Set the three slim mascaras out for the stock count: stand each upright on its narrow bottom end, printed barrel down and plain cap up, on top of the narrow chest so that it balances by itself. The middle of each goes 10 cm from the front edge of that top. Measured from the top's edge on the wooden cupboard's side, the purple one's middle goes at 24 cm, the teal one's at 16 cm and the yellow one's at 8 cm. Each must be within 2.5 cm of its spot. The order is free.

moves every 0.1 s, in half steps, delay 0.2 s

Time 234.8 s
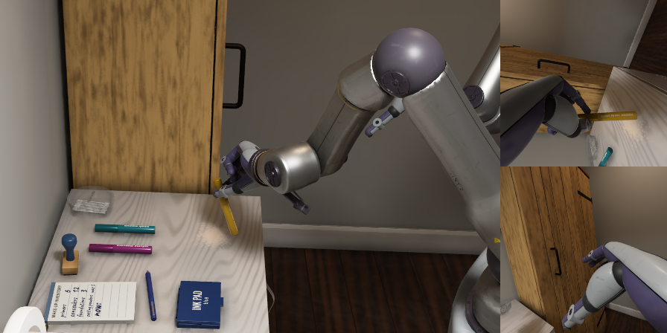C528 R572654605417554512483455588106t516488636i528615637m505616638r482616634 L503685569434570527484522404000t514463637i523437638m506468582r489472571

L490508558515506534500t503491497i500508497m500500497
L493510544515506534500t502492498i499507498m500500498
L495510528512506529500t502491498i499508497
L498508512510504522500t502490497i499509496
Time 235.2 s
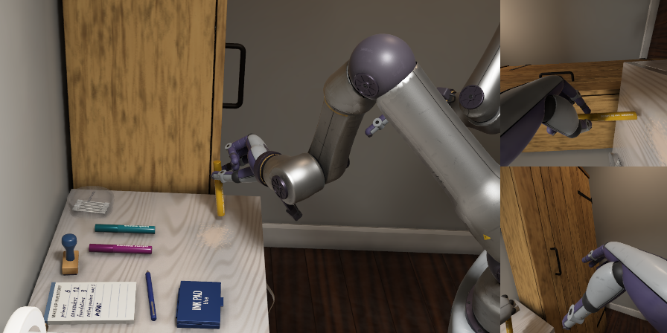C528 R572654605417554512483455588106t516488636i528615637m505616638r482616634 L501685584420548536474526407000t514463637i523437638m506468581r489472571

L499504502507502511500t502493498i499506497
Lt502494499i500504499m500500502r500500501
Lt502495499m500500504r500500503
Li500505499m500500504r500500504
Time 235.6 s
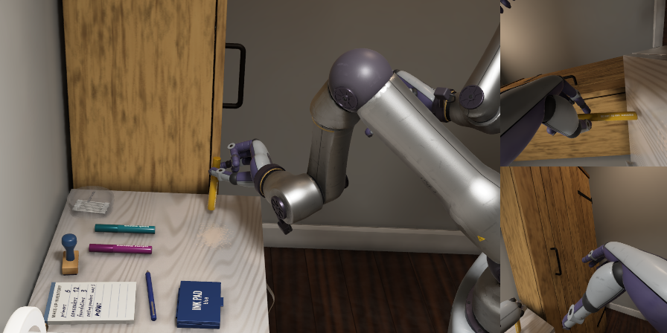C528 R572654605417554512483455588106t516488636i528615637m506616638r482616634 L500686588415532541467528410000t514462637i523437638m505468580r489472571

Lm500500504r500499504
L499500502499500502500
L500502500502500501500
L500510500506500495500
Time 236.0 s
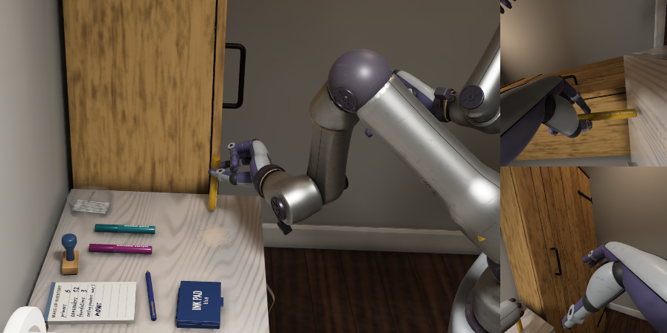C528 R572654605417554512483455588106t516488636i528615637m505616638r482616634 L500686588415532541467528410000t515463637i524436638m506468583r489472574

L500518500509500492500
L500518500
L499514497503500497500
L498510499
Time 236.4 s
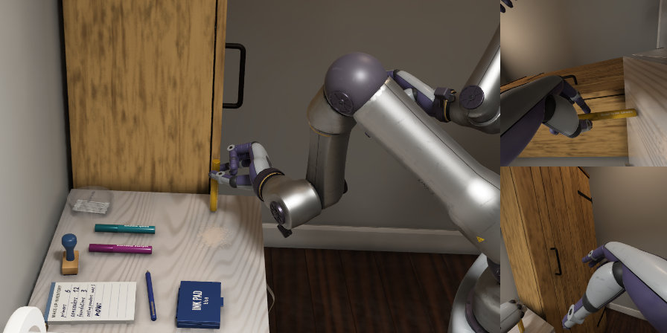C528 R572654605417554512483455588106t516488636i528615637m505616638r482616634 L500688589416533542468532411000t515463637i524436638m505468583r489471575

Lt501494498i500506497
Lt501493498i499504498m500500501r500500499
Li500504499m500500499r500500497
Lt500499501i500498502m500496515r500498513
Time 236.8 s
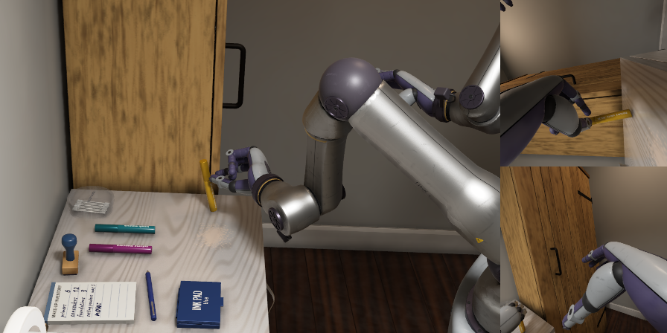C528 R572654605417554512483455588106t516488636i528615637m505616638r482616634 L500690589416534543468534411000t516459636i523441637m505467583r489471575

Li500498502
Lt499499501i500500502
Lt499497501i500503501
L502502501t499497500
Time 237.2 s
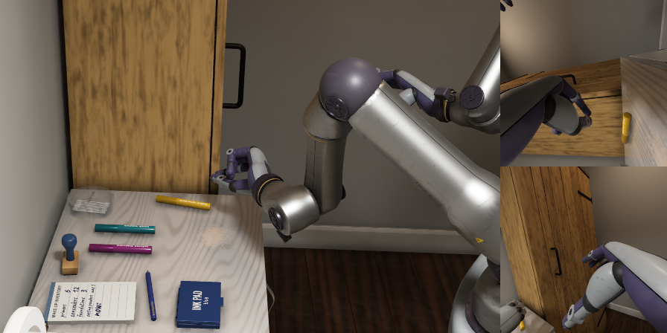C528 R572654605417554512483455588106t516488636i528615637m506616638r482616634 L500690589416534543468534411000t518457636i523441637m506465592r489470584

L500504500t499494498i500505498m500500501r500501498
Lt499493498i500505498m500502498r500501495
Lt499493498i500505498m500502496r500502495
Lr500501495
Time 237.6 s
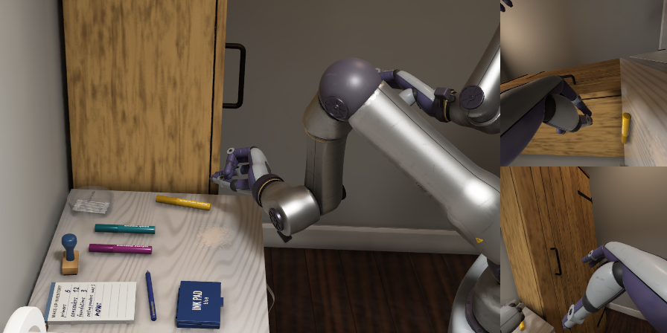C528 R572654605417554512483455588106t516488636i528615637m506616638r482616634 L500690589416534543468534411000t518456637i523443639m505464596r489469588

L492498504497496495500t499497499i500502499r500501498
L482498511493492489500t499505500i501493501m500500501r500499502
L469504518488488484500t498513500i501485501m500499503r500499506
L455514522485486481500t498514500i501487500m500499505r500498506
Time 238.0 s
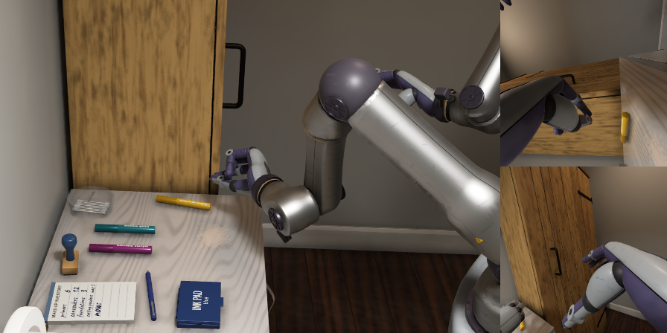C528 R572654605417554512483455588106t516488636i528615637m505616638r482616634 L499690589416535542470533411000t518456637i523444638m506465594r489471582

L449524524484484478500i501490499m500499503
L441532521484484478500m500499502
L445532516485486481500t500502500m500500501
L450530505488488484500
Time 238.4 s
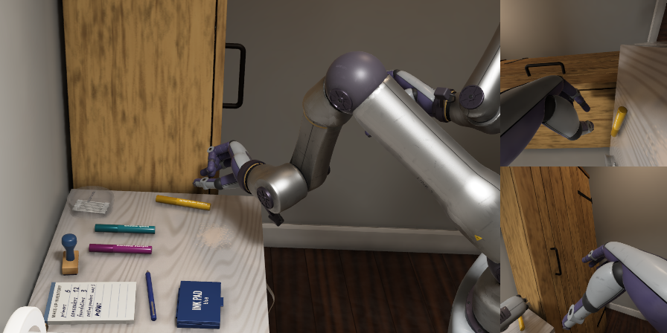C528 R572654605417554512483455588106t516488636i528615637m506616638r482616634 L490694593418550529483527405006t516469637i524430638m505464598r489469588

L470520501493492489500
L488508498
hold
hold
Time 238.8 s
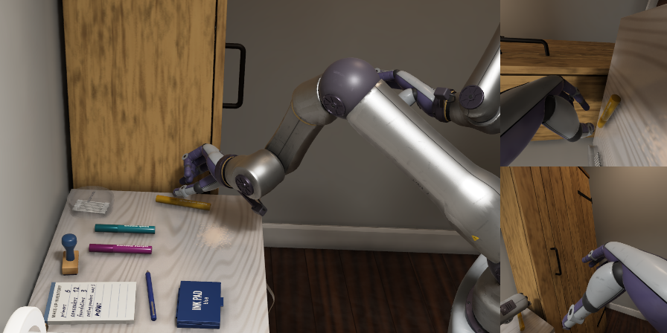C528 R572654605417554512483455588106t516488636i528615637m505616638r482616634 L481700594423561518494521402008t516470637i524428638m506464599r489469588

L480516504500498500500
L463530505
L469536505500498500500
L487530502
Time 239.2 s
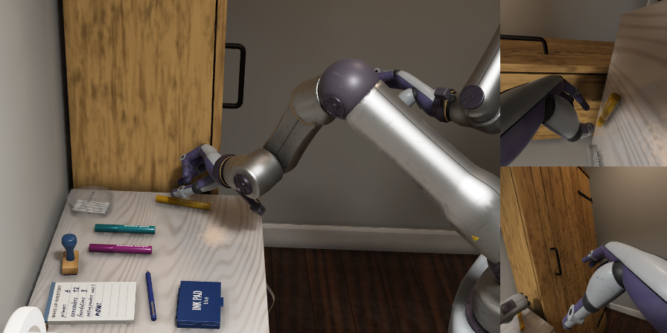C528 R572654605417554512483455588106t516488636i528615637m506616638r482616634 L479701595423561517495520402008t516470637i524428638m505464599r489469588

L496526501
L500518500
L502510501
hold
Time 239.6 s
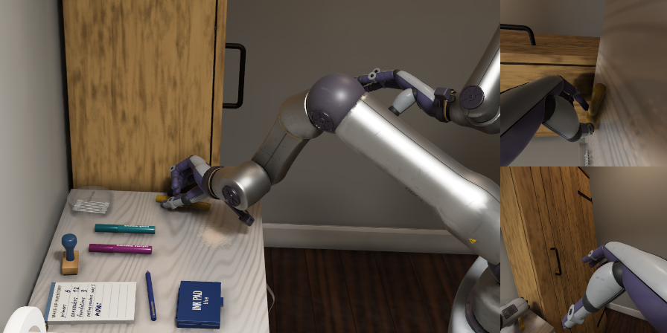C528 R572654605417554512483455588106t516488636i528615637m505616638r482616634 L474708595423561516496520402008t516470637i524428638m506464599r489469588

Lt503500499
hold
Lt503496500i500502500
Li500504500
hold
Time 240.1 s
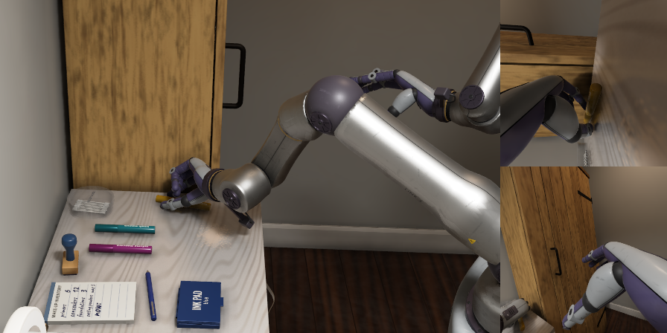C528 R572654605417554512483455588106t516488636i528615637m506616638r482616634 L474709595422561516496520402008t514470636i524428638m506464599r489469588

Lt502496500i499504500
Lt502495500i499504500
Li499504500
Lt502495500i499504500
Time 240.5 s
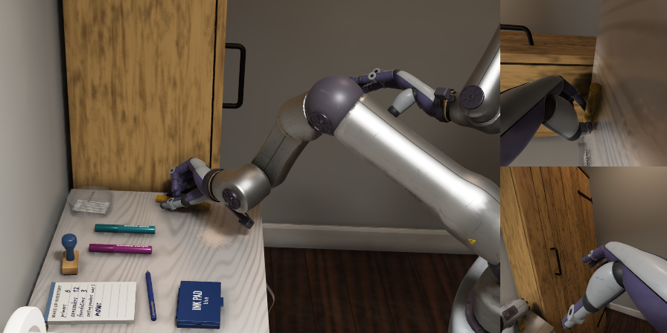C528 R572654605417554512483455588106t516488636i528615637m505616638r482616634 L474709595422561516496520402003t514467637i524432638m506464599r489469588

Lt502495500i499505500
Lt502494500i500505500
L500504500t502497499i500502499
Lt502493498i500505498m500501497r500501498
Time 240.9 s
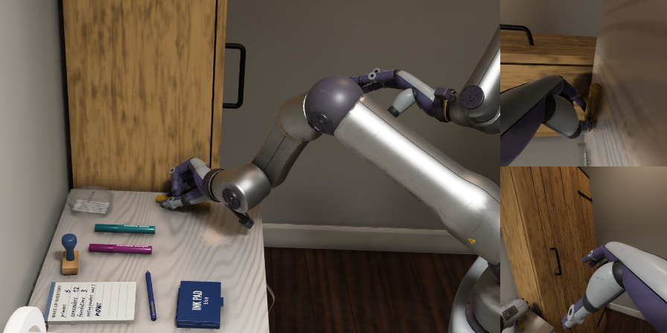C528 R572654605417554512483455588106t516488636i528615637m505616638r482616634 L475709595423561516496520402000t515464637i524435638m505463599r489469588

Lt502491497i499507497m500502495r500502495
L503504499499500497500m500502495
L509502499498500493500m500502495r500501495
L518498495497502484500m500502495r500501495
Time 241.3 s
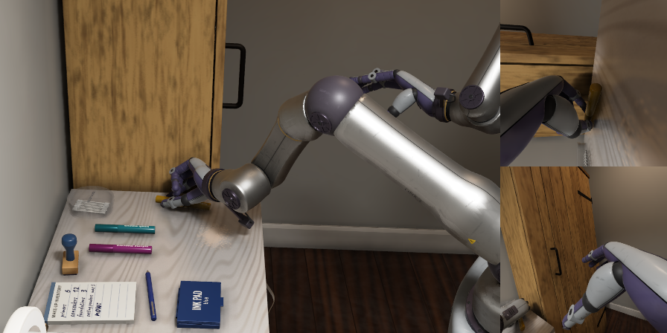C528 R572654605417554512483455588106t516488636i528615637m506616638r482616634 L474709595423561516496521402000t515463637i524436638m505463598r489470586

L533496483495502475500m500502495r500501495
L544496472493500468500t501494499m500502495r500501495
L547498458492500464500t501496499i500504499m500502495r500500496
L542498446494500465500m500502495
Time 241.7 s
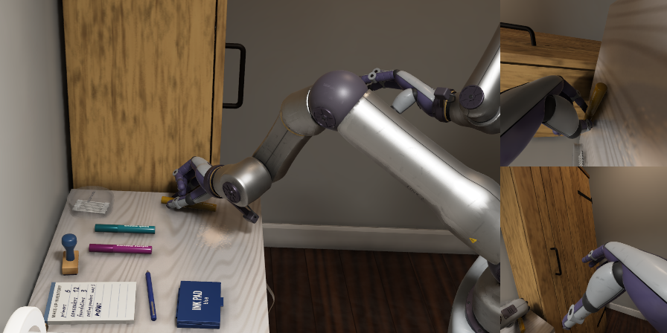C528 R572654605417554512483455588106t516488636i528615637m506616638r482616634 L479709594430569515497519402000t515463637i524436638m505464594r489471580

L535500435494500465500m500502495r500499500
L527500433494500467500i500505498r500500501
L519502433495500469500i499506498
L515502440496500472500t501495499i499507498m500501496
